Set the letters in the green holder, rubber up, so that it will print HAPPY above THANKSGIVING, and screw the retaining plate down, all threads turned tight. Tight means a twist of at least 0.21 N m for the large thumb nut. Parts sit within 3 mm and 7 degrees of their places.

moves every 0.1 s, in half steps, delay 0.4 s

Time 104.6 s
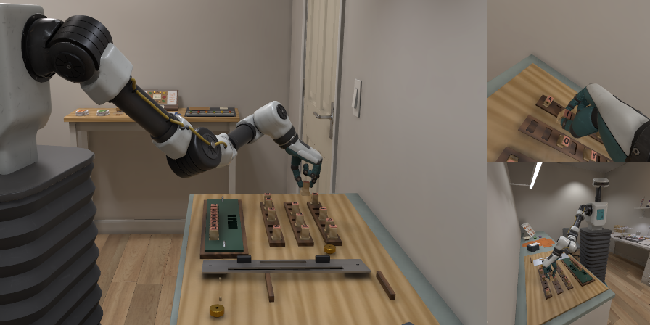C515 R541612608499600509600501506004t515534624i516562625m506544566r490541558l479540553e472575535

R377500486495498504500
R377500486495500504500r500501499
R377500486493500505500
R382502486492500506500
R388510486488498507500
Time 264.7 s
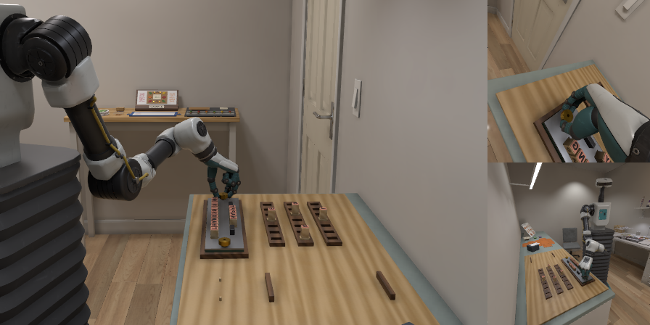C515 R488624621500600501588500548020t515529624i524563625m506565625r490543556l478542551e430588538

R498498496500516500500t499499500i500501500m500501500
Rt500497500i500503500m500503500
Rt500496500i500506500m500505500
Rt500492500i500510500m500508500r500499502l501498504
Rt500494500i499508500m500505500r500498506l500499503
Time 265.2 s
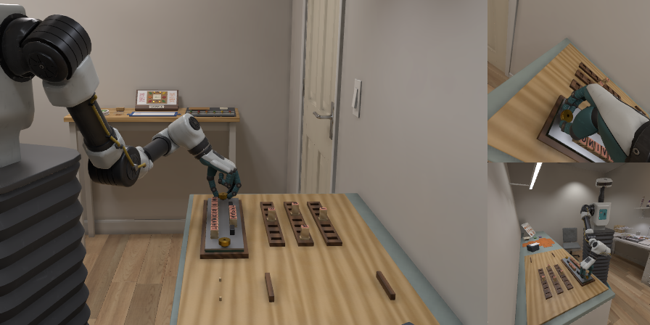C515 R488625621500600500600500505021t515528624i525563625m507565625r490543556l478542551e428582547

Rt500497500i499504500r500499504l501498505
Rl500500503
Rr500500502l500500503
Rl500500502
R499500498r500500502
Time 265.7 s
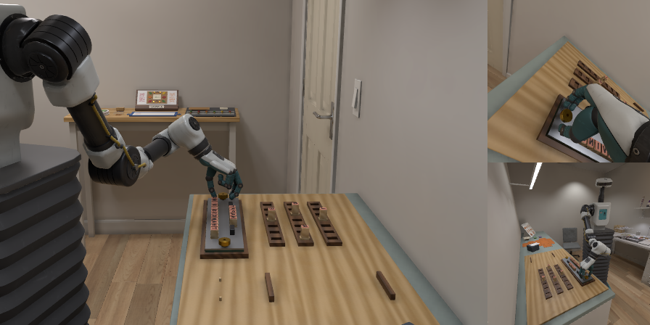C515 R488625621500600500600500504037t515521624i524573625m507573625r490541559l478540554e428582547

R500506496r500500502l501500501
R500508496r500500502l501500501
R498504496r500500502l501500501
hold
Rr500499501
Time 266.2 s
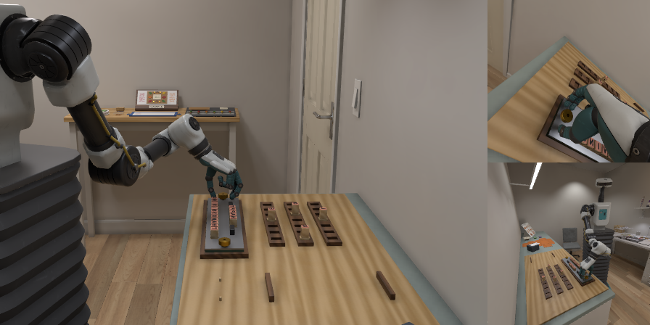C515 R488626621500600500600500504038t515520624i524574625m507573625r490541563l478540558e428583547

Rt500501500r500499501
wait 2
R501494491
R505486485
R516486482
R524490486
R513494501
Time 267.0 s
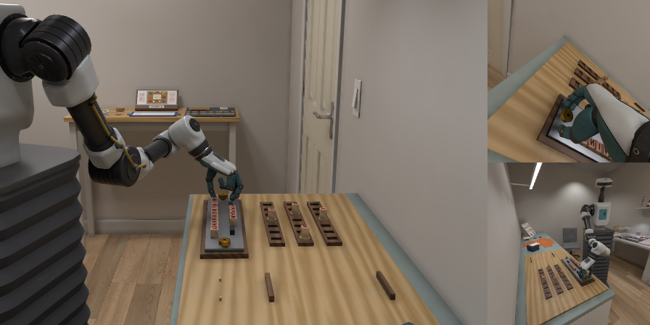C515 R489626620500600500600500504038t515520624i524574625m507573625r490540566l479540559e429583547

R499496518
R494496533
R501494539
R511494537t506505500
R512496530t506508499
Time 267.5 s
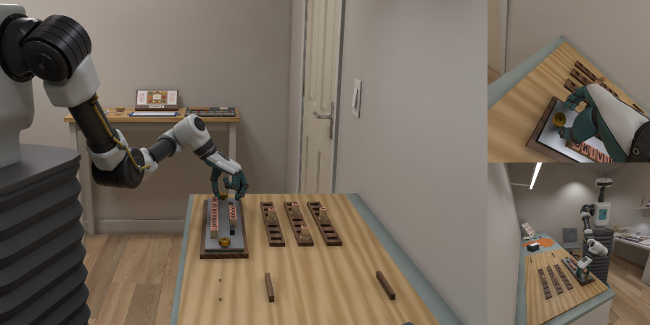C515 R492625619500600500600500504040t512518624i524574625m507573625r490540566l479540559e431583546

R476496516t504509499
R433496500t501505499
R435496479t499499500
R471494462t498497500
R496496450
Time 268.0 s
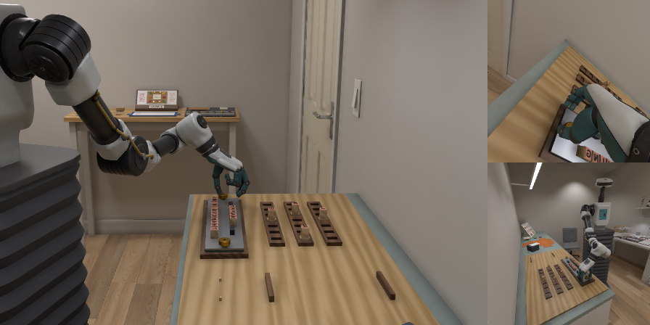C515 R492624627500600500600500504036t517522624i524574625m507573625r490540566l479540559e431578553

R504500446m498493498
R527500465m499492499
R552500489t499500501i499494500m500497500
R543496515m500501500
R514496529i500499500
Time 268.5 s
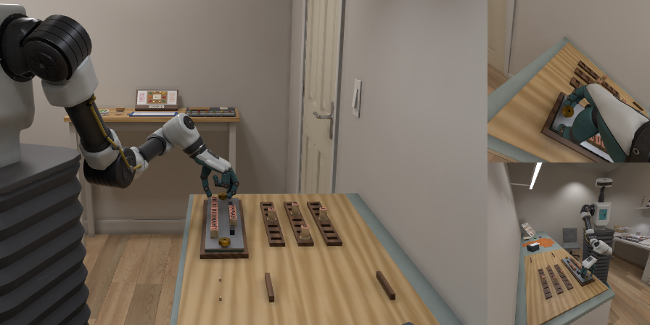C515 R485624619500600501600499504041t516521624i525578626m506575625r490540566l479540559e425585544

R495496535
R500494537t505503500i500501500
R512494534t507506499
R514496529t506508499
R476496514t503508499
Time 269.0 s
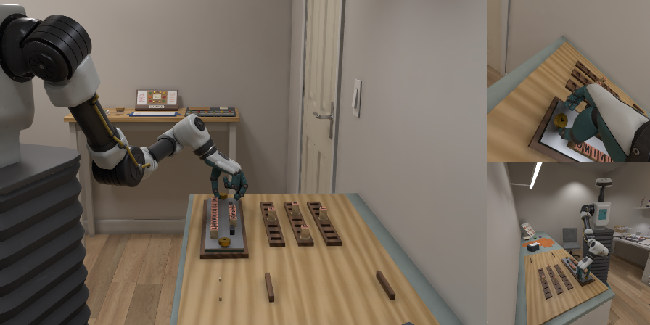C515 R491625621500600500600500504042t510516625i524573625m506573625r490540566l479540559e431582548

R433496500t500503500
R434496478t498499500
R471494462
R496498450t498498500
R503500449m499493499
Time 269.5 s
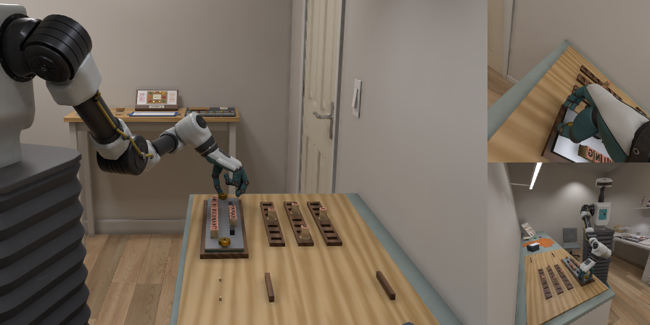C515 R488625627500600500600500504035t517523624i524573626m506574625r490540566l479540559e428579552

R527500465m500492499
R552500489i498494499m500497500
R542496513m500501500
R514496529i500499500
R497496534t501501500
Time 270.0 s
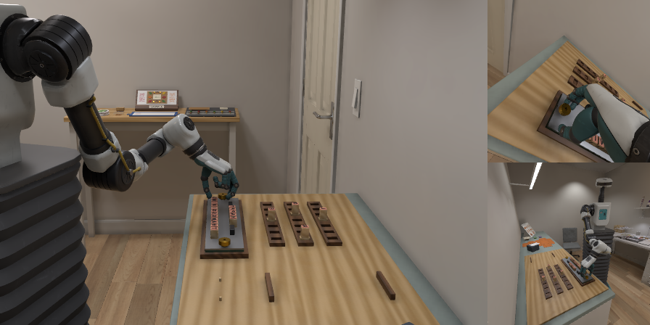C515 R486625617500600501600500504038t515521624i524576626m506573625r490540566l479540559e426585543

R500496537t504503500
R512496534t506506500
R514496529t506508500
R476496514t504508500
R433496500t501504500
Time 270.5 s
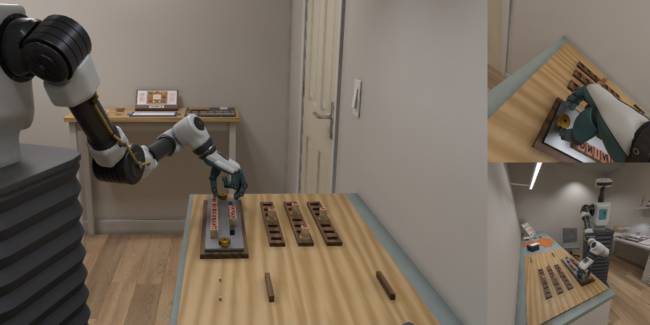C515 R491625623500600500600500504043t511515624i524573625m506574625r490540566l479540559e431580549

R434496478t499499500
R471494462t498498500
R496496450t498498500
R503500449m499493499
R527500465m499492499
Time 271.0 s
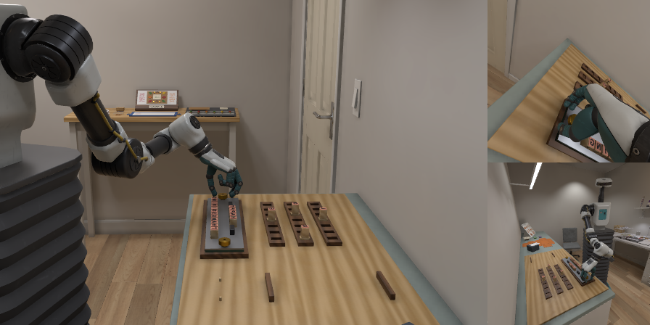C515 R485625626500600501600500504036t517523625i524573625m506575626r490540566l479540559e426580550

R551500487m500497499
R542496513i499496499m500501500
R514496529i500499500
R498496536
R501496539t504503500i500501500
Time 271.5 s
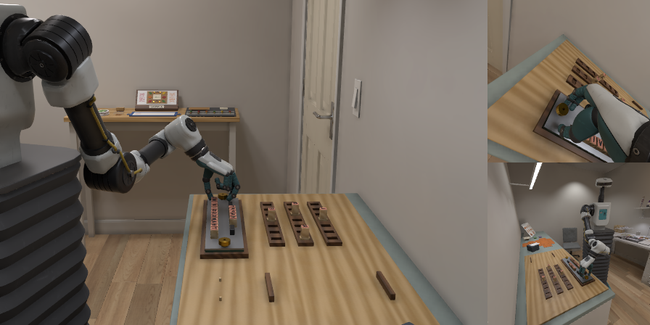C515 R490625617500600500600500504037t515521625i524574626m506572625r490540566l479540559e429585544

R512496534t506506500
R513496527t506508499
R476496514t503507499
R433496500t500503499
R434496478t498499500
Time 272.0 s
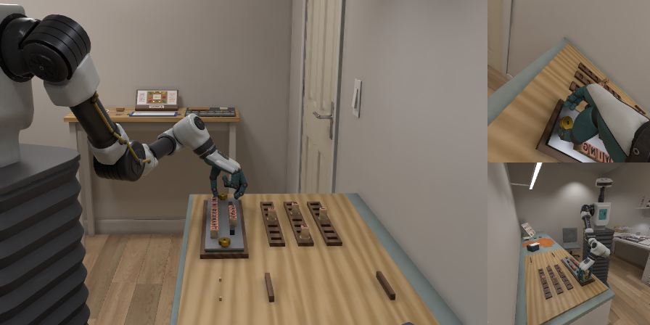C515 R492625625500600500600500504042t515516625i524573625m506573625r490540566l479540559e431579551

R470494460
R496496450
R503500449m499493498
R527500467t500499500m500492498
R552500489i499494500m500497500
